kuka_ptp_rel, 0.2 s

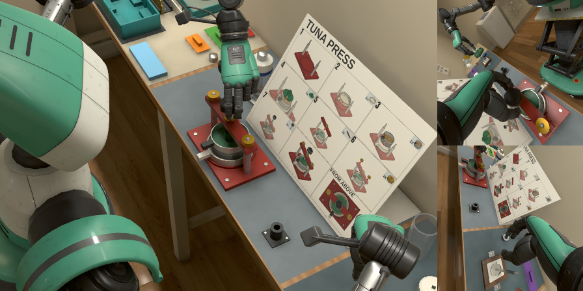R joints 52 78 -27 110 102 -76 -22, 465 -302 170, 0 -1 -100, 64 76 -1, 34, tips 15 22 124, 23 71 126, 6 71 125, -10 40 66, -21 39 60. L joints 125 50 -115 94 143 -74 -77, 464 150 158, 0 1 -100, 34 94 1, 52, tips 15 -13 124, 24 -80 125, 7 -80 125, -10 -41 62, -22 -39 56. Torso joints 234. Base. Camera 19 -672 1041, 30 60 -74, 89 -46 -1

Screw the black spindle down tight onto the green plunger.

R: PTP_REL {A1 -0.01, A2 -0.06, A3 -0.04, A4 -0.03, A5 -0.06, A6 0.00, A7 0.00}
R: GRIP(33.7)
L: PTP_REL {A1 6.90, A2 6.72, A3 -5.38, A4 11.18, A5 -9.34, A6 14.90, A7 26.23}
L: GRIP(51.2)
L: SET_ring({ring_x 0.0, ring_y 0.7, ring_z 1.9})
L: SET_little({little_x 0.8, little_y -0.1, little_z 1.3})
